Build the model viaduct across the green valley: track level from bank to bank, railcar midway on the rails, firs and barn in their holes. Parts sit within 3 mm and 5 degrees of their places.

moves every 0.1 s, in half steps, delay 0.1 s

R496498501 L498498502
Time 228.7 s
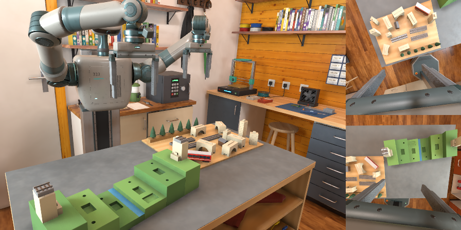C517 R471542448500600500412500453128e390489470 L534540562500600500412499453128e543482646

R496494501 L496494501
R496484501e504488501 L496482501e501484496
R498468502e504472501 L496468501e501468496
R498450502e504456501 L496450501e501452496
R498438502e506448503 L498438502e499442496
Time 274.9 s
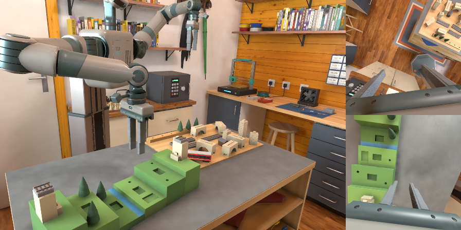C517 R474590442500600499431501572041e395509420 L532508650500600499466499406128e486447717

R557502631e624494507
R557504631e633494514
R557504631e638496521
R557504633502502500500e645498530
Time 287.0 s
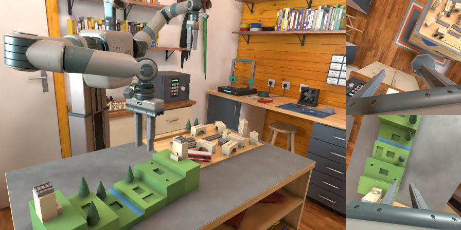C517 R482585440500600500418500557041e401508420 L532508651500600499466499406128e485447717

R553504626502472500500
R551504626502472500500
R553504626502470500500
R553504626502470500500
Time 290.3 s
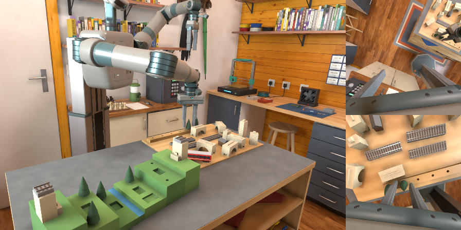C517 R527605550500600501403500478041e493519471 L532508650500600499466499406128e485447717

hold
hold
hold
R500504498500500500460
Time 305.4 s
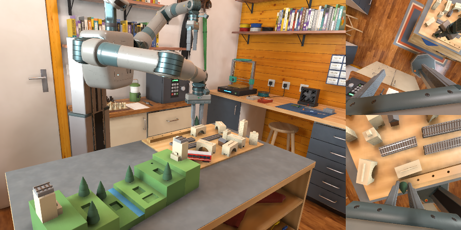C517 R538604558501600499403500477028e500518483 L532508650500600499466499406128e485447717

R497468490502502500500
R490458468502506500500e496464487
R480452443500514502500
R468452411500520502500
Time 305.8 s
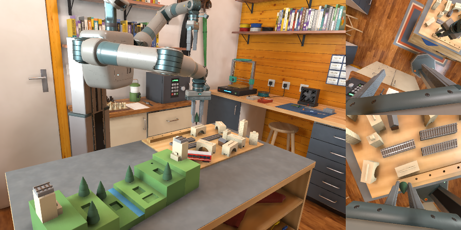C517 R537599557501600500402501478028e499515481 L532508651500600499466499406128e485447717

R458458391500524502500
R454464377500528500500
R453470372500528502500
R453476370500530502500
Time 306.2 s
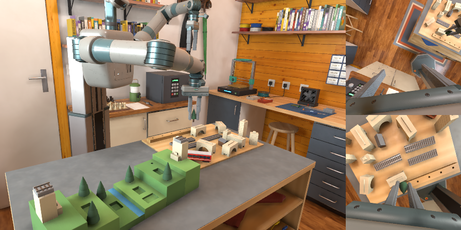C517 R531591541501600500400501491028e490508466 L532508650500600499466499406128e485446717

R453478370500530502500
R451482370500530502500e415480416
R451484370500530502500e408480419 Le496524516
R451488368500530502500e402482422
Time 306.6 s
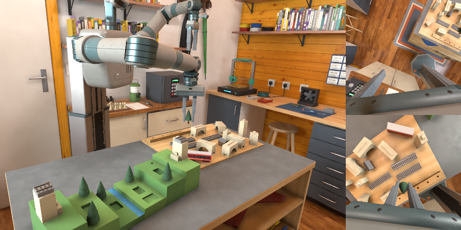C517 R523586519501600500400501509028e475506448 L532508650500600499466499406128e485446717

R451490368500530502500e399486428
R451492368500530502500e396490433
R451492370500530502500e397490442
R451494368500530500500e392492447
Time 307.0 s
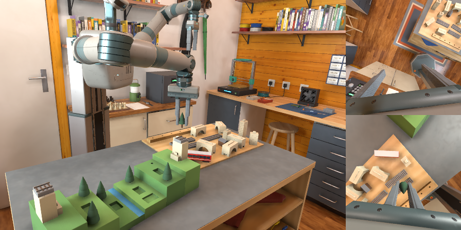C517 R514584497500600500403500526028e456504435 L532508650500600499466499406128e485447717

R451496368500530500500
R451496368500530500500
R451498368500528502500
R451500368500530502500
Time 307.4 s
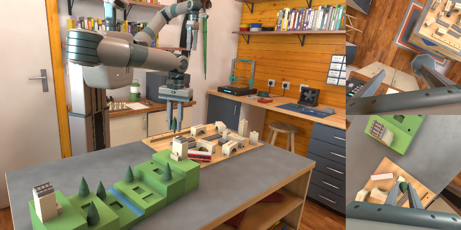C517 R506583476501600501409500542028e436504426 L532508650500600499466499406128e485448717

R451500368500530502500
R451502368498530500500e409496484
R453502370498528500500
R458508381498526500500
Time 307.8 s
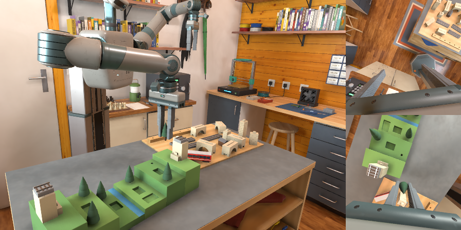C517 R498582457500600501417499556028e419505422 L532508650500600499466499406128e485448717

R462516396500524500500
R471534417500520500500
R478548436500514500500
R487550460
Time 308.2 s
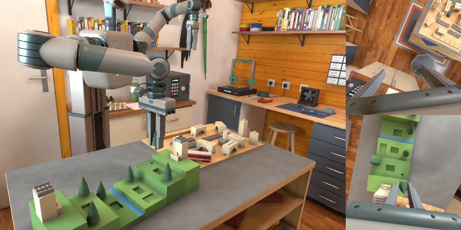C517 R490584436500600501427500569028e408506420 L532508650500600499466499406128e485448717

R495542479
R499526492
hold
hold
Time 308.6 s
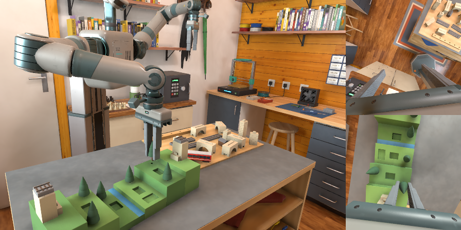C517 R488590432500600501429500571028e406509420 L532508650500600499466499406128e485448717

hold
hold
R501506496
R501508496
R500510498
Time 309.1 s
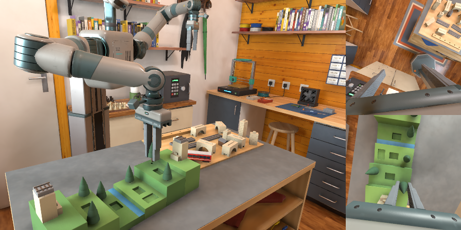C517 R488591432501600501429500571028e406509420 L532508650500600499466499406128e485448717

R500510498
R500512498
R501514496
R501516496
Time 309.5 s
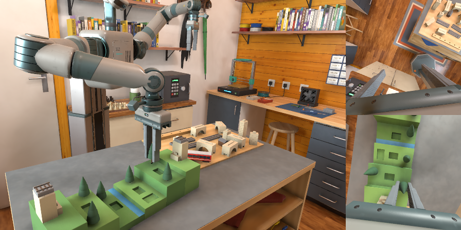C517 R488592432500600501429500571028e406509420 L532508650500600499466499406128e485448717

R503516496
R502514498
R500514498
R500514498
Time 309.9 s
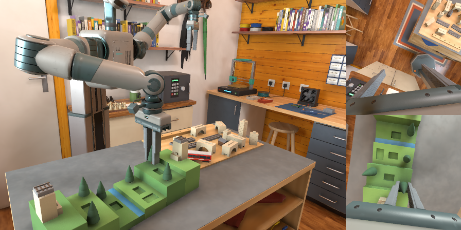C517 R488594431501600501429500571028e406510420 L532508650500600499466499406128e485448717

R500516498
R503514496
R503512496
R503510496
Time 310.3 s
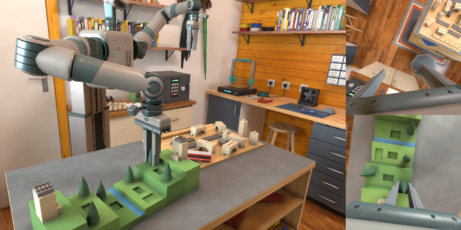C517 R488596432500600501429500571028e406510420 L532508650500600499466499406128e485448717

hold
hold
R503506496500500500513
R503504496
hold
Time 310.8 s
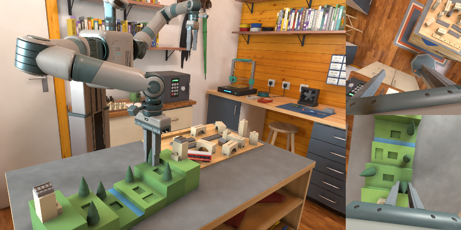C517 R488596432500600501429500571033e406510420 L532508651500600499466499406128e485447717

R500500498
R500488498
R502470498
R504436501
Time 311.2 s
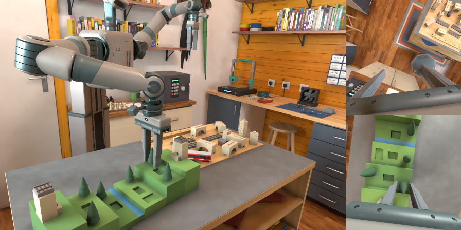C517 R488595431500600500429500571041e406510420 L532508650500600499466499406128e485448717

R507408505500498500500e498464502
R520388515500490500500
R532388531500484502500
R548412545500476502500
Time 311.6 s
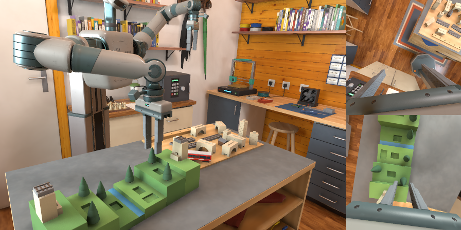C517 R489582433501600500428501570041e405506420 L532508650500600499466499406128e485448717

R561442557500470502500
R575474571500462502500
R588492581500458500500
R594504592500454500500
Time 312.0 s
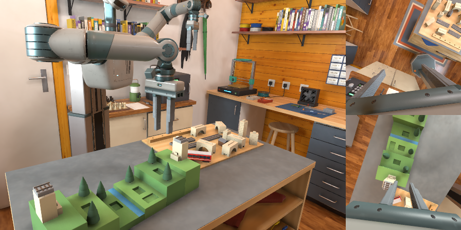C517 R498569442500600500418500557041e416501421 L532508650500600499466499406128e485448717

R598510596502452500500e625484533
R600514598502450500500
R602516597500450500500
R602520597500450498500
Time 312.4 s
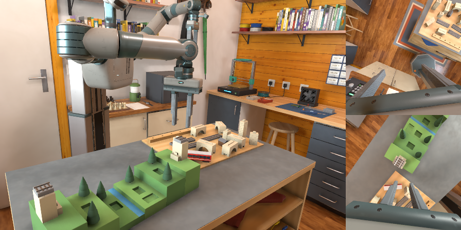C517 R514570458500600500405500533041e436499426 L532508650500600499466499406128e485448717

R600522596500450498500
R600528596500450498500
R600532596500450500500e621506575
R600538596500450500500e616510580
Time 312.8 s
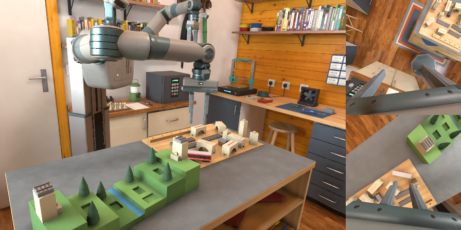C517 R531573474500600500400500504041e456501435 L532508650500600499466499406128e485447717

R600542596500450498500e615514588
R598550594500450498500e607526591
R596558592500452498500e600528596
R591570587500456498500
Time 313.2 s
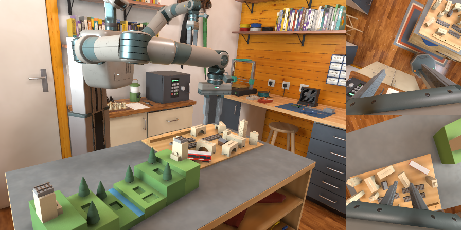C517 R548579491499600500403499475041e475504448 L532508651500600499466499406128e485447717

R584580580500460498500
R568586562500468498500
R550584545500476498500
R529570524500486498500
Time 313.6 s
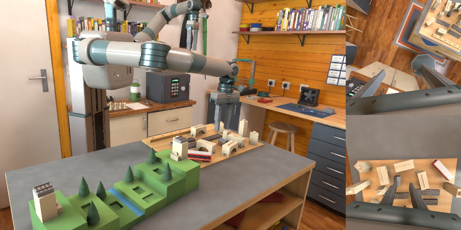C517 R562591505499600500412499452041e489511464 L532508651500600499465499406128e485448717

R515552510
R506532501
R503516496500498498500
hold
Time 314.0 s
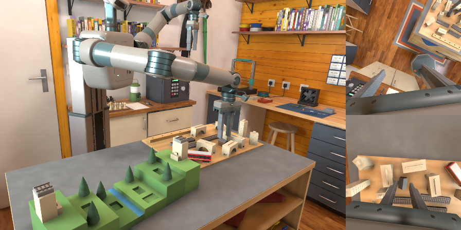C517 R566601509500600500416499447041e492517469 L532508650500600499466499406128e485448717

hold
hold
R502504498500500500496
R502506500
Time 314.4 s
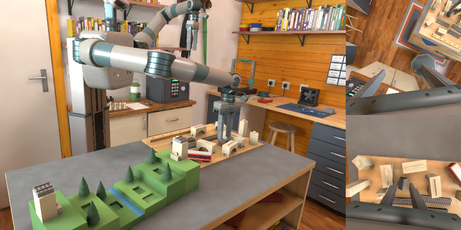C517 R566601509500600500416500446041e492517469 L532508650500600499466499406128e485448717

R504510503
R502514502
R502516500
R502518498
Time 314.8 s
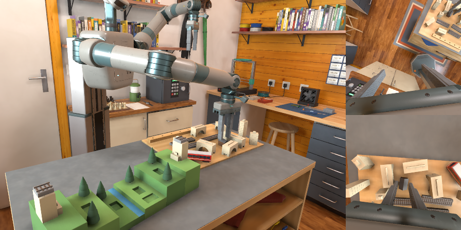C517 R566602510500600500416500446037e492518469 L532508650500600499466499406128e485448717

R503518496
R501518496
R501516496
R500516498
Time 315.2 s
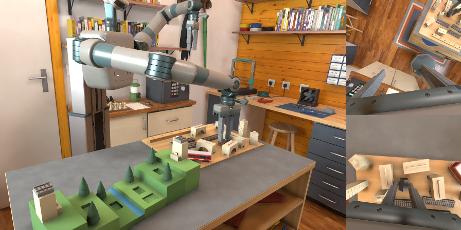C517 R566605509500600500416500446037e492519470 L532508650500600499466499406128e485448717

R502518498
R502518498
R502518498
R500518498
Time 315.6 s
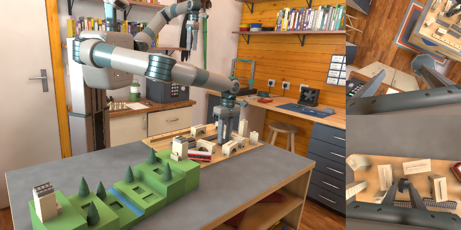C517 R566607509500600500416500446037e492521470 L532508650500600499466499406128e485448717

R500518498
hold
hold
hold
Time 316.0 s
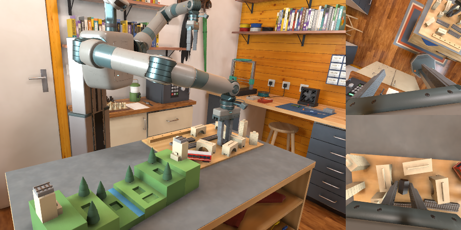C517 R566609509500600500416500446037e492522470 L532508650500600499466499406128e485448717

R503502496500498500463
hold
hold
R500494498
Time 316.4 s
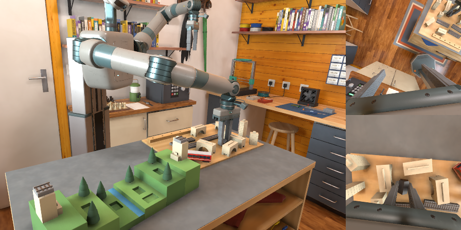C517 R566609509500600500416500445030e492522471 L532508650500600499466499406128e485448717

R500482498
R497454494500502500500
R492424485502506500500
R481402465502512500500
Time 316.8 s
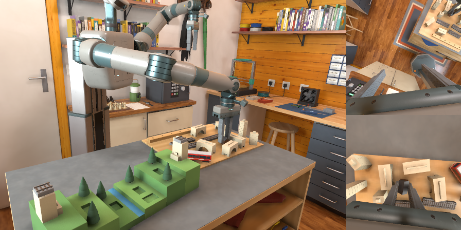C517 R566605509500600499416500446030e492520470 L532508650500600499466499406128e485448717

R465394443502518500500
R452402423500524500500
R442414409500530502500
R437426401502534502500
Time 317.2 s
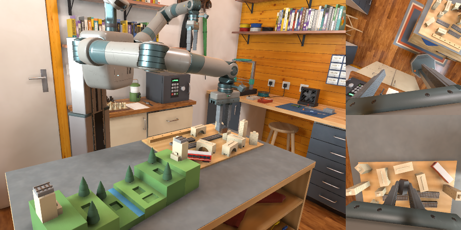C517 R560587500502600500411501455030e486510460 L532508650500600499466499406128e485448717

R434434394502536502500e425450427
R430444392502536502500
R429452387500538502500
R425460385500538502500
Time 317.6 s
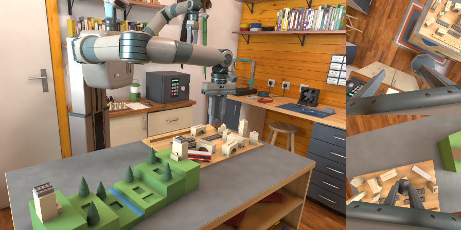C517 R548576483501600500403501474030e473503447 L532508650500600499466499406128e485447717

R425466383500540502500
R423470383502540502500
R425474383502540502500
R423480381500540502500e409482455
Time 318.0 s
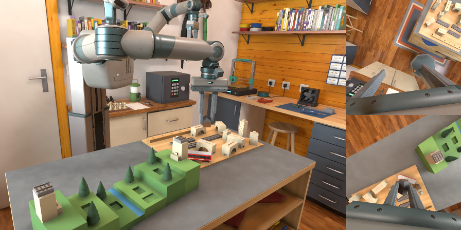C517 R535569464501600500400501497030e457500436 L532508650500600499466499406128e485448717

R423484381500540502500
R424488379500540500500
R423494381500540500500
R424496379500540500500
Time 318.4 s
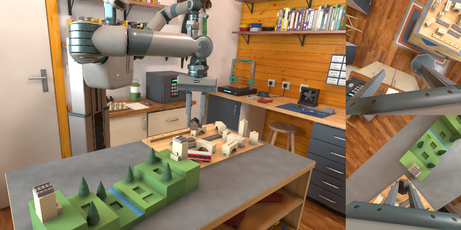C517 R522566444501600500402501521030e440499428 L532508650500600499466499406128e485448717

R424500379500540502500
R424504379500542502500
R424508379500542502500e424502484
R423520381500540500500e425502486
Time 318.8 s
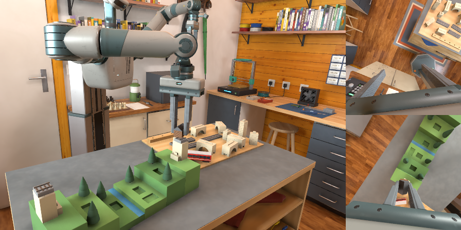C517 R509566424500600500410500543030e426500423 L532508650500600499466499406128e485448717

R425534383500538500500e429510488
R430556390500536500500
R437578399498534502500
R451598419498528502500
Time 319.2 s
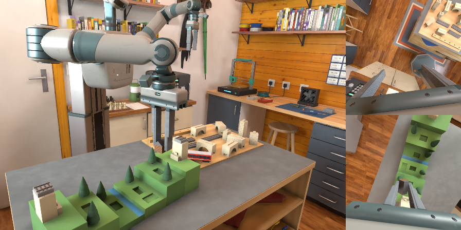C517 R496571405501600501422500562030e415502421 L532508650500600499466499406128e485448717

R464616441498520500500
R479618463
R491612481
R497590492500502500500
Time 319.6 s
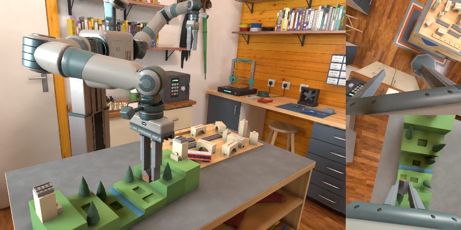C517 R490590396500600500429500571030e411509421 L532508650500600499466499406128e485448717

R501566496
R501540496
hold
hold
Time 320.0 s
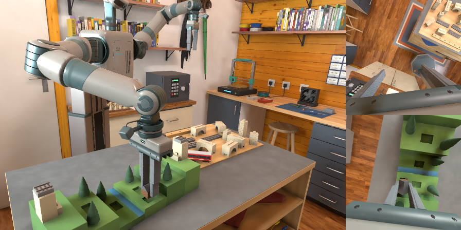C517 R490599396500600500430500571030e412513421 L532508650500600499466499406128e485448717

hold
R502504498
hold
hold
R503504496
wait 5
R503506496
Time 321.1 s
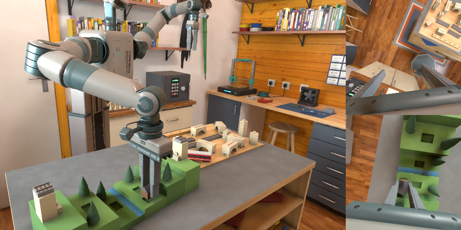C517 R490600396500600500430500571030e413513421 L532508650500600499466499406128e485448717

hold
hold
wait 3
R502508498500500498500
R504510499
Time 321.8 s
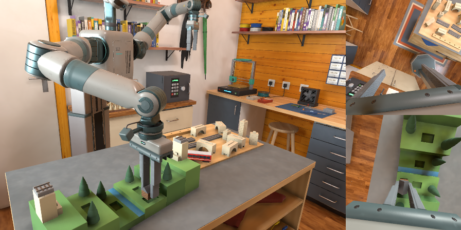C517 R490600396500600500430500571030e413513421 L532508650500600499466499406128e485448717

R502512498
R503514496
R503516496e496494499
R503518496e498494500
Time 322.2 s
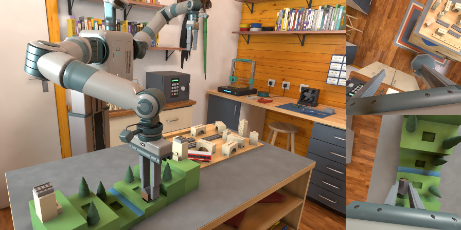C517 R490602396501600500430501571030e413514421 L532508650500600499466499406128e485448717

R503518496
R503516496
hold
hold
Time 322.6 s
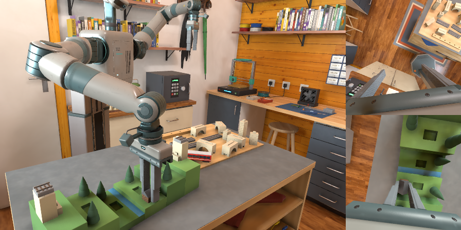C517 R490604396501600500430501571030e413514421 L532508650500600499466499406128e485448717

R500508498500500500516
R501506496
R501504496
R503500496
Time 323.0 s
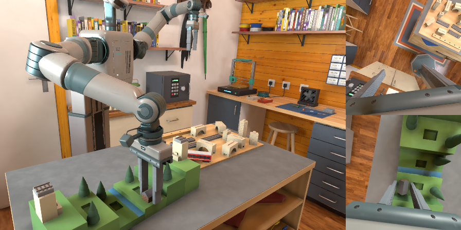C517 R490604396501600500430501571046e414514421 L532508650500600499466499406128e485448717

R502498498
R502488498
R500474498
R502446500
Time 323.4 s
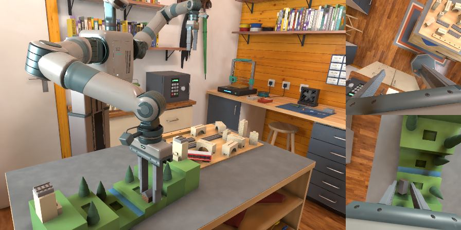C517 R490603396501600500430501571046e413514421 L532508650500600499466499406128e485448717

R505420511
R510400530502502500500
R515392553502504500500
R520402575502506502500
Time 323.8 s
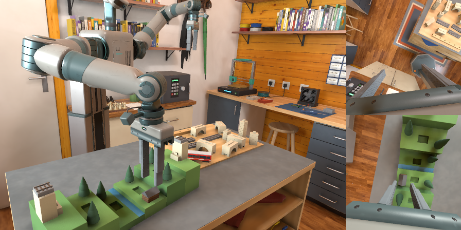C517 R491589399502600500430501572046e411510421 L532508650500600499466499406128e485448717

R524414592500506502500e498462502
R528432607502506502500
R529446615502506502500
R532460623502508502500
